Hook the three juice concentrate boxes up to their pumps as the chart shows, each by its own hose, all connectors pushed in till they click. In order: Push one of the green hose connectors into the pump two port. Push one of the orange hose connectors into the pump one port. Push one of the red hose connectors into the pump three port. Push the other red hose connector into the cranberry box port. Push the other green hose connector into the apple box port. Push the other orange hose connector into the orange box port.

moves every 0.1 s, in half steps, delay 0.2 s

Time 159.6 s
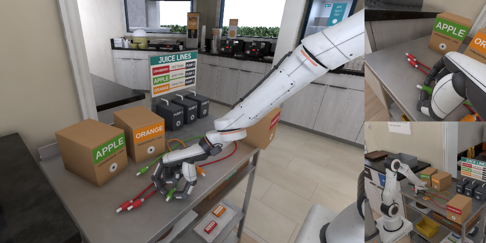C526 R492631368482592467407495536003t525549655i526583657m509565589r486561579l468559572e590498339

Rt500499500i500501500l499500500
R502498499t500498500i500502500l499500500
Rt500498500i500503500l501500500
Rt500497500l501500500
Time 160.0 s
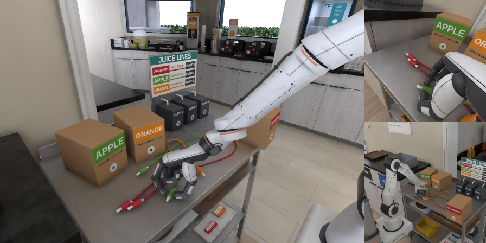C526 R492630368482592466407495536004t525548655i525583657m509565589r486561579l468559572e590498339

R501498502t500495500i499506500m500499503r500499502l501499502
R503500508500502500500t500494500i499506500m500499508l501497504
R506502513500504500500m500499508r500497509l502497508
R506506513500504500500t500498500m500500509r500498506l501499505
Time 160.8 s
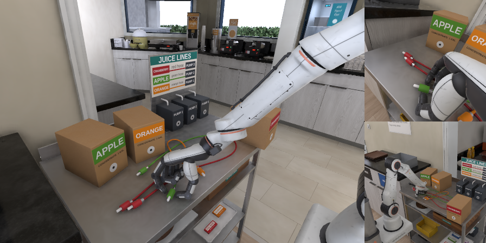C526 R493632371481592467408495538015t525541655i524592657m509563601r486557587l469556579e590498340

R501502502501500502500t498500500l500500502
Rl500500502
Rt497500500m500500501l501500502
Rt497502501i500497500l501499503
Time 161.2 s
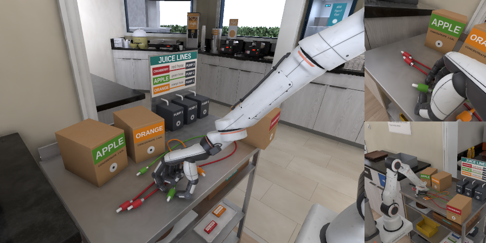C526 R493632371481592467408495539014t526542654i524592656m509562605r486557593l469556581e589498340

Rt498504501i500495500l501499502
R502500499
Ri501495500
Rt499502500i500495500
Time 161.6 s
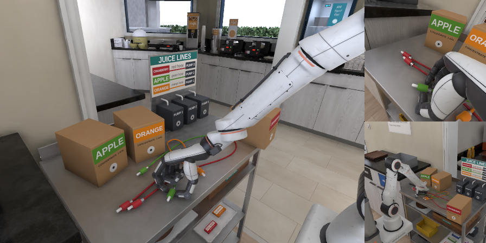C526 R493632371481593467408495539009t525545654i525588656m509562605r486557594l470555585e590498340

Ri500495500
Rt499503500i500495500
Rt500506497i501493496m500500498r500500498l500500499
Rt501515493i503485491m500499495r500500496l501500496
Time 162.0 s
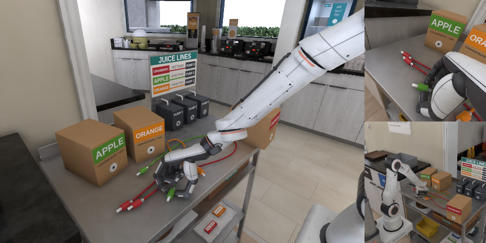C526 R493632371481593467408495539005t525546654i525584657m509562605r486557594l470555585e590498340

Rt502522489i504479486r500500496l501501496
Rt502519491i504481489m500500495r500500496l501501496
Rt502516494i502484492m500500495r500500496l501501496
Rt501512496i496488495r500501496
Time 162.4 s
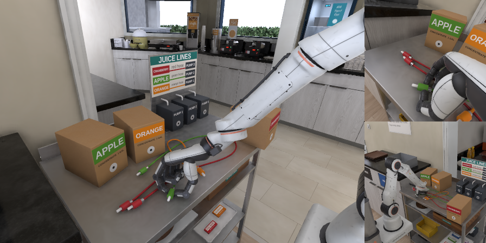C526 R493632371481592467408495539002t525548653i532582655m509561600r486557589l470556580e589498340

Rt502510497i497490496m500500496r500501496l501501497
Rt502513495i500487494m500500496r500501496l500501497
Rt503515493i503484492m500500496r500501496l500501497
Rt503518492i504482490m500500496r500501496l500501497
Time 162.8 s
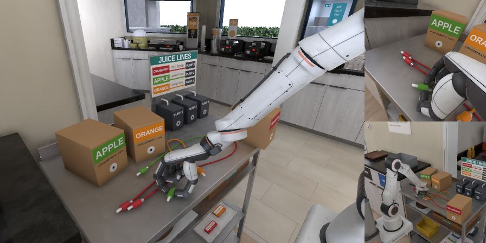C526 R493632371481593467408495539003t525548654i526583656m509562594r486557585l470557576e590498340

R502494499t503520491i504480489m500501497l500501497
R501486502t502516493i501484491m500501497r499501497
R502470506500504500500t502512495i499488493m500501497l500501498
R508460517502512499500t502510496i502489495m500502498r499502498
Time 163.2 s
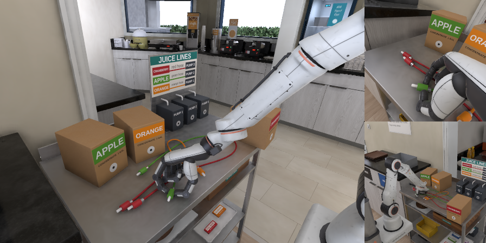C526 R493631371481592467408495539003t525548654i526582656m509562590r486558580l469559573e590498340

R519462546503530498500r500502499
R526468579504546499500t501513494i502487493r500503500
R531472598504556499500t501516493i503485491m500500501
R533474604506562498500t502518492i504482490l500500501
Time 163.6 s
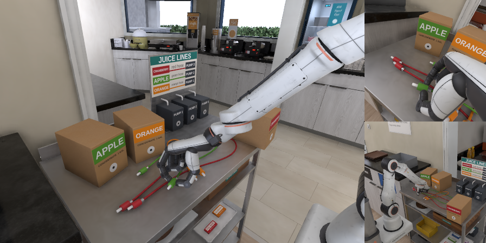C526 R495624379477593472415495553004t526548654i525583657m509564588r486560579l469559571e596496335

R532476602506560498500t502520491i504480488
R532478605505556496500t502522490i504478487
R531480603503552498500
R527484599503546498500t503523489i501477486l501500500
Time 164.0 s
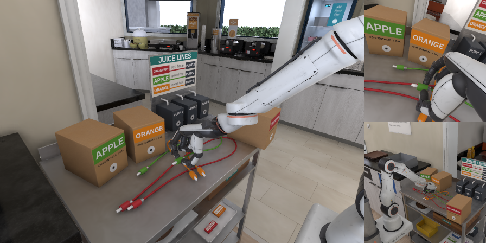C526 R502619405467594488450493586003t525549654i530582657m509564589r486562579l468560572e601495332

R527486599503544498500
R527486606502544499500
R528488613502544499500
R529492615502544499500
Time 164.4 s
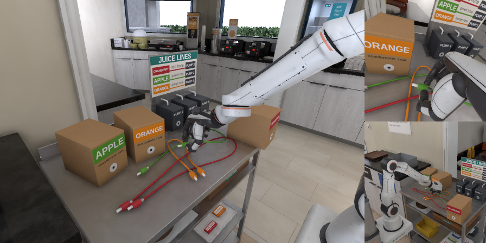C526 R508617427466594499481494598003t525549654i526582656m509564589r486562579l469560572e597496337

R528494610503544500500
R531494610503544500500
R534498611501546502500
R537502608501550502500
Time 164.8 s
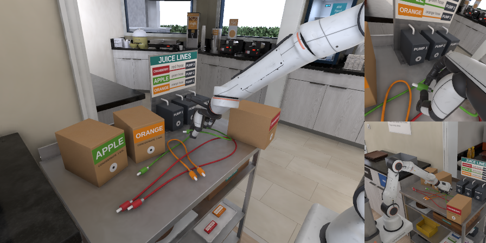C526 R513616449466594508509495599003t525549654i526582656m509564589r486562579l469560572e592498344

R539508607500554503500
R541512603500554503500
R542518599498554504500
R540524593499552506500
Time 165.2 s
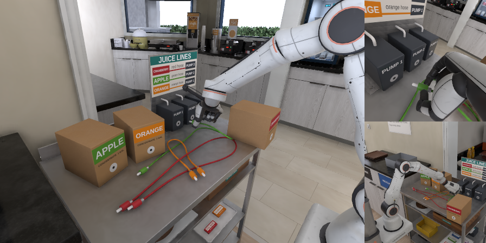C526 R521617472469593518545497589003t526549654i526582656m509564589r486562579l469560572e584505356

R528532567501538504500
R511538540501520502500
R501528517503508500500
hold
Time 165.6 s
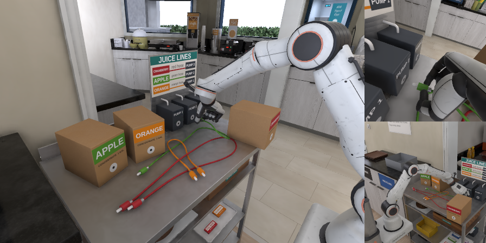C526 R527623490473593525571501571003t526549654i526582656m509564589r486562579l469560572e577515370

hold
R502498499t502518492i504481490m500500499r499500499l500500499
Rt502514494i503485492m500501497r499501497l500501498
Rt501510496i502489494m500501498r500501498l500501499
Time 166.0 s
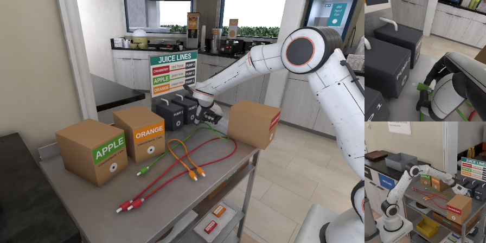C526 R527626491473593527572501569003t526549654i526582656m509564589r486562579l469560572e575518373

Ri499488494l501500500
Rm500500501r500500501
R498498501m500499502l501499501
R489494509499502498500
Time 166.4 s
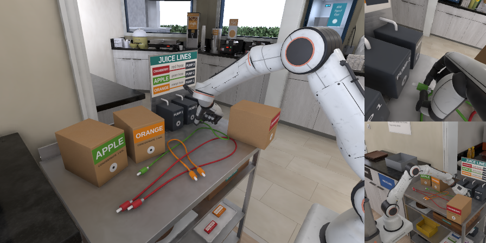C526 R527626492473593527572500569004t526548654i525583657m509565587r486562578l468560571e575518373

R482490516
R481492518499500498500t501512495i503487493l501500501
R486494514t501515494i503484491
R487498510t502517493i504482490
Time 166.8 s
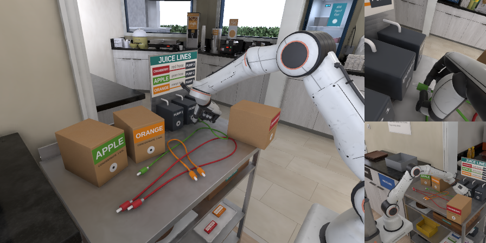C526 R524625495475593526573500569004t526548654i525583657m509564589r486562579l468560571e573521375

R492498506t502520491i504480488r500499500
R495498504t502521491i504479488
Rt501519492i502480488
Rt502521490i504478487
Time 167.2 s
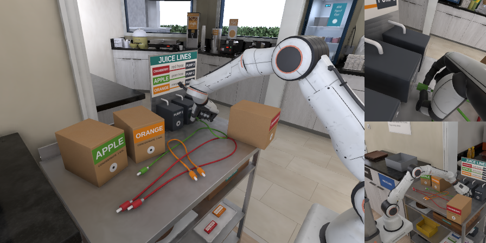C526 R522625496475593526573500569003t526549654i527582657m509564589r486561579l469560572e572523376

Rt503523489i504476485
hold
hold
hold
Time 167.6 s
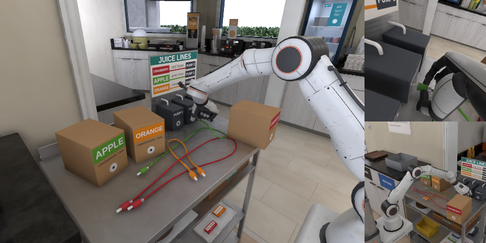C526 R522625496475593526573500569003t525549654i526583657m509564589r486561579l469560572e572523377

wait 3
R495496504495500507500
R489496509492500509500
R484496512503498498500
R483496511515500483500
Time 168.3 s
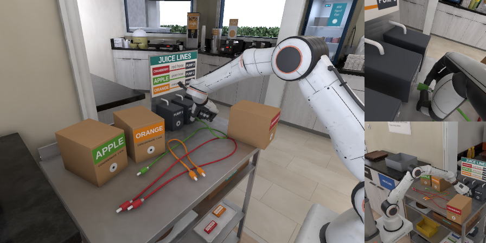C526 R522625497472593524573504568003t525549654i525583657m509564589r486561579l469560572e572523377

R483494508511500491500
R485496507498498504500
hold
R494494502497498502500
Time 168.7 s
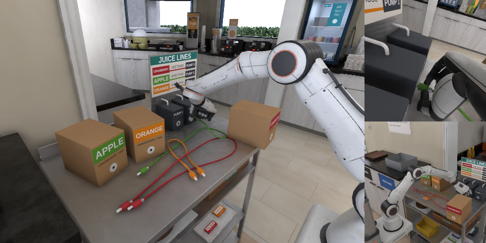C526 R520625498477593529573496568002t524550654i525583657m509564589r486561579l469560572e570525377

hold
hold
R493496501t503517492i504482490
R494496499t501506497i501493497
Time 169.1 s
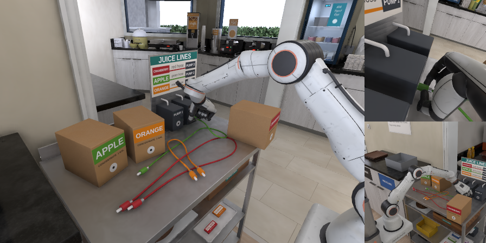C526 R520625498475593526573501568002t524550654i525583657m509564589r486561579l469560572e570525378

R497496500t500499500i499500500
R497496500t499499500i499501500
R500498497t500498500i500501500
R503496495t500498500i500501499
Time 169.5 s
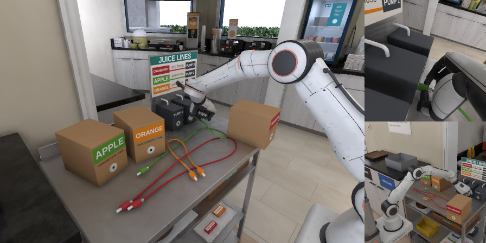C526 R520625498475593526573500569005t524548654i525585658m509564589r486561579l469560572e570525378

R508484491t500494501i499506499m500499503r500499502l500499502
R512466486t500493501i499507499m500499508
R514448479502496499500t500496500m500499508r500497508l501497507
R512442470502486496500i500502500m500500509r500498505l501498504
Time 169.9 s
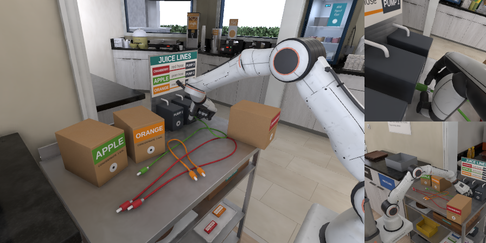C526 R521621497475593526573500569012t524543655i525590657m509563592r486560581l468559573e572522376

R505458455505468491500m500500508r500496506l501498508
R499480440509450488500i500499500m500499507r500497505l501499506
R495496430510440490500t501500501m500499505l501499506
R496498427509436493500r500500503
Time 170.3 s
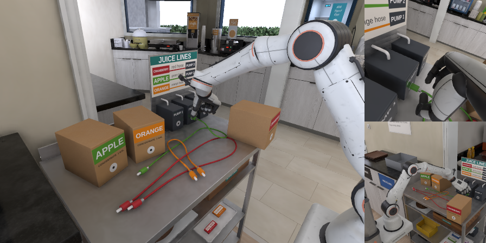C526 R522613490475593525560495580015t524542654i524593657m509562602r486557588l469556580e577514369

R495498423506434495500r500501502
R494498421505434496500r500501502
R493500424504436499500r500501502
R493500427503438500500
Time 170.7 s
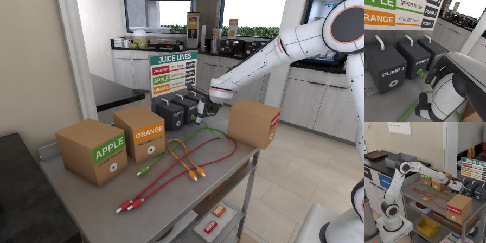C526 R520612472470594517509485598014t525541655i524592657m509561605r486556592l470555585e589502355

R495502425500438503500r500501501
R495504423497436502500
R494506418496434501500
R492502422496434501500
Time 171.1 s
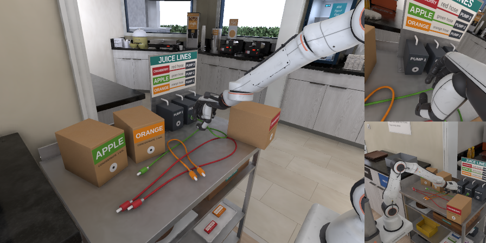C526 R518612457465594505469483594014t525541655i524592657m509561605r486557594l470555585e595500350

R492500425496432501500
R493500429494434499500
R492500432495434497500
R492500435493434495500
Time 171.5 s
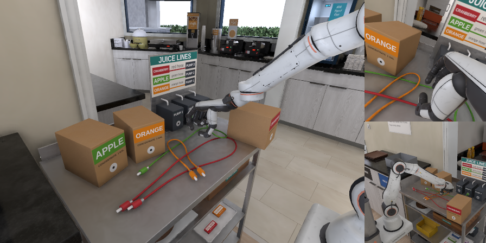C526 R516613437469594485424485563014t525541655i524592657m509561605r486557594l470555585e598500351

R492502438493434495500
R493504442495434494500
R491508443495434491500
R491514446494434489500
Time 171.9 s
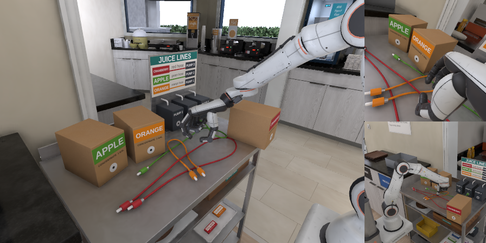C526 R515613424482595473404489526014t525541655i524592657m509561605r486557594l470555585e595502356

R492524448494436489500
R493532452496444488500
R496540462495460491500
R500542474496478495500
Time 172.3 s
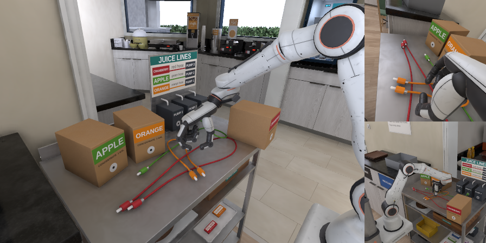C526 R515617412505595468402498478014t525541655i524592657m509561605r486557594l470555585e588507364

R503530488
R502510496
hold
hold
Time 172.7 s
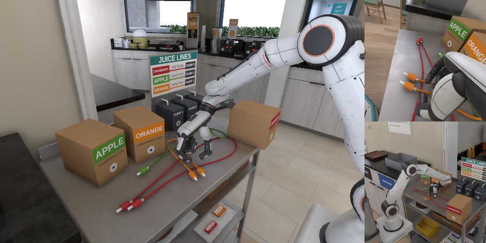C526 R515625407513594468407501464014t525541655i524592657m509561605r486557594l470555585e582512369

hold
R509502488501498502500
R517506479504498502500
R520512477505498503500
R518516481
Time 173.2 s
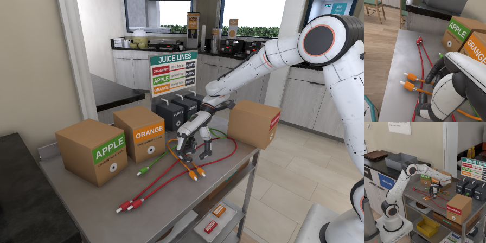C526 R515625407513594468407500464014t525541655i524592657m509561605r486557594l470555585e582511368

R513520487501500502500
R508518494
R514512502500498500500
R523506507499496498500
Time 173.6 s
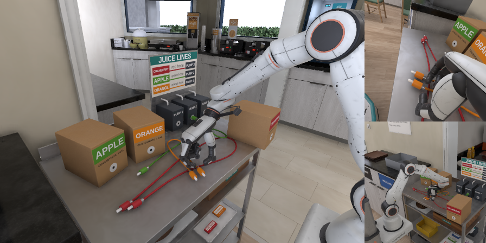C526 R519628403511595471407500463014t525541655i524592657m509561605r486557594l470555585e584509366

R530500509499494498500
R529500505499492498500
R518500496497492500500
R506502488496494498500
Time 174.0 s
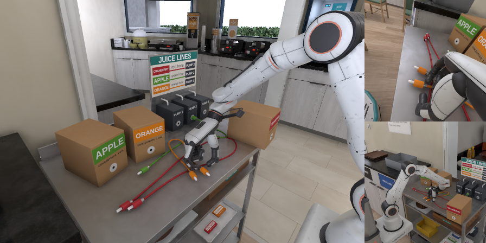C526 R523630404512595470408500461014t525541655i524592657m509561605r486557594l470555585e585510368

R499506483498494497500
R499508483498496497500
R501504489497498500500
hold
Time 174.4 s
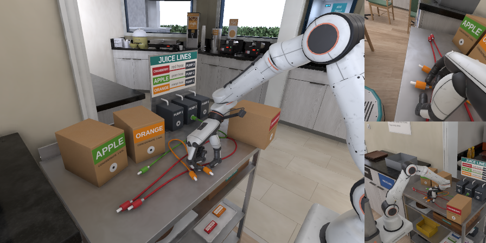C526 R525631402515594469410500456014t525541655i524592657m509561605r486557594l470555585e584511369

hold
hold
hold
hold
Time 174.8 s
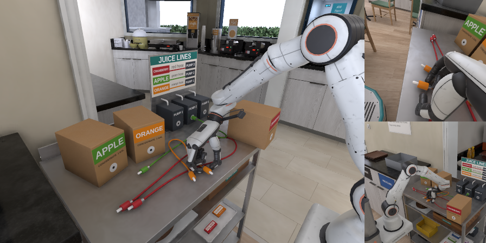C526 R525632401516593468410500455014t525541655i524592657m509561605r486557594l470555585e584511369

R500498497i500499500
R501498494t500505500i501495500
R501498492
Ri501495500
Rt499502500i500495500
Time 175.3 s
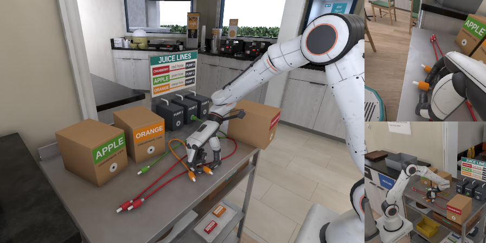C526 R525632400515593468410500456009t525545655i525589657m509561605r486557594l470555585e584511368

Rt499502500i500495500
Rt500498500i500499500
Rt501506496i501492495m500500498r500500498l500500498
R502498499t502516492i503484491m500500496r500500496l501500496
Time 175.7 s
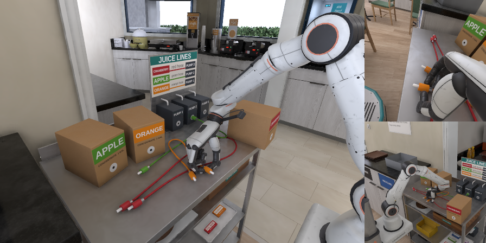C526 R525632400516593468410500455005t524546655i525585657m509561605r486557594l470555585e584511368

R502492499t503523488i505479487m500499495r500500496
R502484499t503521490i504480489m500500495r500500496l501501496
R501470504501508502500t502522490i504479489m500500495r500500496l501501496
R500460510502518503500m500500495r500500496
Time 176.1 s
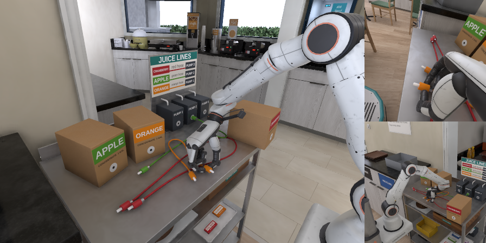C526 R525631400516593468410500455002t525548653i526583655m509561601r486557590l470555581e584511368

R502462522504536505500m500500496r500501496l500501497
R500470533505554506500t503521490m500500496r500501496l500501497
R499474541505564506500i501478487m500500496r499501496l500501497
R498476542508566507500
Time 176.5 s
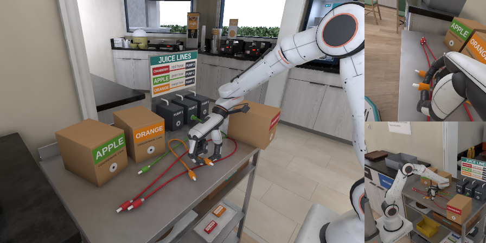C526 R524624404507594468403498474002t524549653i529583656m509561595r486557585l470557577e588507363

R497478545508568507500m500501497r499501497l500501498
R497478545508566507500
R498480550508568507500
R497484551507568505500t504521490m500502499r500502499l500501499
